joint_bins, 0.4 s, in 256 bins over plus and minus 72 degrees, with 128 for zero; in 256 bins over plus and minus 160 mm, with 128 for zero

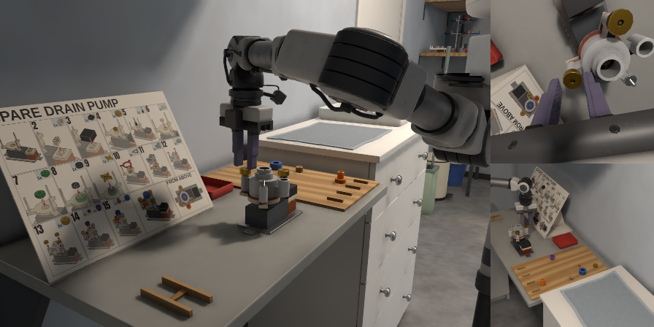R joints -62 109 80 116 69 91 -118, 660 3 132, 0 0 -100, -88 47 0, 28. Torso joints 614. Base. Camera 419 858 363, 26 -93 -26, -96 -27 1

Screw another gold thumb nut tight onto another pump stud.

127 131 132 129 127 123 51 66 128 128 128 128
